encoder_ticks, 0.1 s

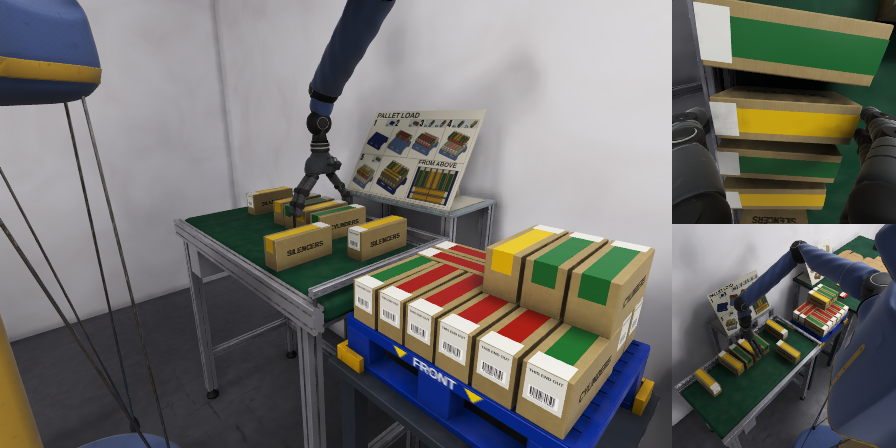R joints 77 50 -111 97 -61 -12 -19, 692 -363 74, 0 -1 -100, -91 42 0, 152, tips 0 -108 166, 15 106 168, -15 106 168. Torso joints 920. Base. Camera -343 -879 372, 87 39 -30, 41 -91 -2
2930,2613,786,3155,1357,1908,1832,152,0,-108,166,15,106,168,-15,106,168,920,0,0,2048

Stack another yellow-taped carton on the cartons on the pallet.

2926,2613,786,3153,1362,1905,1830,152,0,-108,166,15,106,168,-15,106,168,920,0,0,2048
